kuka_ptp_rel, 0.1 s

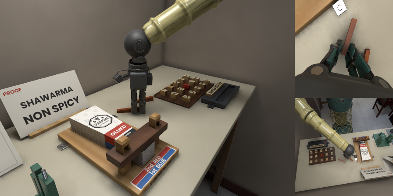R joints 113 13 45 82 -57 -58 7, 844 -15 20, 0 0 -100, 68 -73 0, 22. Torso joints 568. Camera 456 427 361, 55 -70 -46, -78 -62 1

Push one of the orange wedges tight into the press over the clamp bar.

GRIP(0.0)
